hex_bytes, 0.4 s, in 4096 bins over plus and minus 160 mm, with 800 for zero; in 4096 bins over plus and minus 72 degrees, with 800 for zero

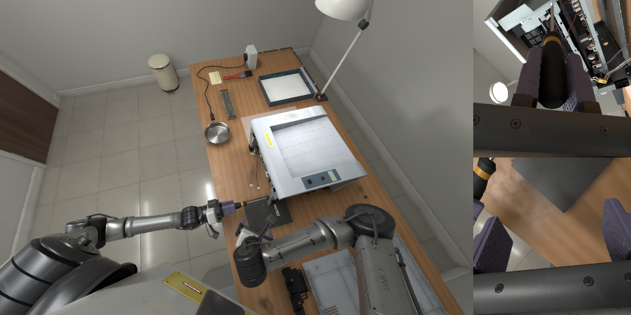R 68 631 -10, 20 88 43, 90 0 -43, 94. L -20 693 81, 97 1 25, -16 80 58, 24. Base. Head 24 66. Camera 826, 0 91 41, 100 0 0

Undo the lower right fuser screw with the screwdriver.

80080080080080080000C8027F1831800800800FF3800800800800800
